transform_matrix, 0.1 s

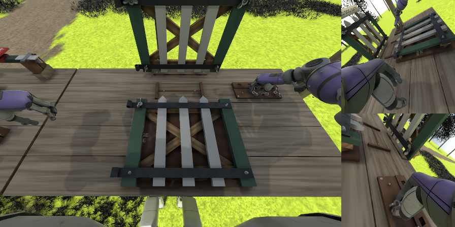R 552 -460 846, 0 0 -100, 70 71 0, 6, tips 15 32 124, 15 63 125, 7 44 68, -10 40 59. L 312 430 991, 0 0 -100, -50 87 0, 36, tips 15 -21 124, 24 -72 126, 6 -72 125, -10 -40 66. Base. Head 0 60. Camera 139 0 1331, 50 0 -87, 0 -100 0
right matrix: -0.713 0.701 -0.004 0.552 0.701 0.713 0.004 -0.460 0.006 0.000 -1.000 0.846; gripper: 0.006; thumb: 0.015 0.032 0.124; index: 0.015 0.063 0.125; middle: 0.007 0.044 0.068; ring: -0.010 0.040 0.059
left matrix: -0.866 -0.500 0.001 0.312 -0.500 0.866 0.001 0.430 -0.001 0.000 -1.000 0.991; gripper: 0.036; thumb: 0.015 -0.021 0.124; index: 0.024 -0.072 0.126; middle: 0.006 -0.072 0.125; ring: -0.010 -0.040 0.066
base: 0.000 0.000 0.000
head: 0.002 1.052

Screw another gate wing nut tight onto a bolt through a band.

right matrix: -0.714 0.701 -0.004 0.552 0.701 0.714 0.004 -0.460 0.006 0.000 -1.000 0.852; gripper: 0.000; thumb: 0.016 0.043 0.121; index: 0.017 0.053 0.122; middle: 0.007 0.044 0.065; ring: -0.010 0.042 0.057
left ring: -0.010 -0.041 0.066
head: 0.002 1.049
